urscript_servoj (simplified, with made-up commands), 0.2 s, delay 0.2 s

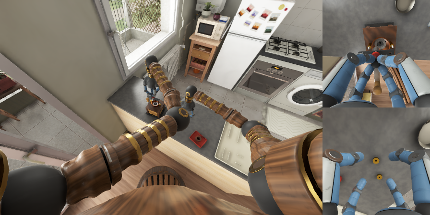R joints 55 50 -96 94 50 -88 88, 637 -241 994, -1 1 -100, 70 -72 -1, 88, tips 0 -54 179, 54 0 179, 0 54 179, -54 0 179. L joints -58 66 81 82 -66 -96 82, 732 35 1166, -3 3 -100, 24 -97 -3, 17, tips 0 17 178, 17 0 178, 0 -20 179, -19 0 179. Torso joints 635. Base. Camera 110 -8 1867, 56 -2 -83, -4 -100 0
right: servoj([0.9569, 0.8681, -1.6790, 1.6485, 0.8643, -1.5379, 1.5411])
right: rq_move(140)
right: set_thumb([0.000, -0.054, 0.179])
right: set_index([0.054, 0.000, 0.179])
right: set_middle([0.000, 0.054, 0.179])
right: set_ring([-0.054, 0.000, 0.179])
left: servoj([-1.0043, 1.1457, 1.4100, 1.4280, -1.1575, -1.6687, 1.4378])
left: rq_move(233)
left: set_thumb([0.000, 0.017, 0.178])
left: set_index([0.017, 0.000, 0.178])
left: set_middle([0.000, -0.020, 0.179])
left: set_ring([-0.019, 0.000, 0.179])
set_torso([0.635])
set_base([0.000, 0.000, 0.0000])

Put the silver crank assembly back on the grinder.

right: servoj([0.9728, 0.8616, -1.6834, 1.6463, 0.8568, -1.5315, 1.5487])
right: rq_move(141)
right: set_middle([0.000, 0.053, 0.179])
left: servoj([-1.0290, 1.1502, 1.4106, 1.4179, -1.1678, -1.6753, 1.4511])
left: rq_move(252)
left: set_thumb([-0.002, 0.006, 0.172])
left: set_index([0.001, -0.003, 0.169])
left: set_middle([-0.005, 0.015, 0.153])
left: set_ring([0.011, -0.010, 0.159])
set_base([0.000, 0.000, 0.0003])
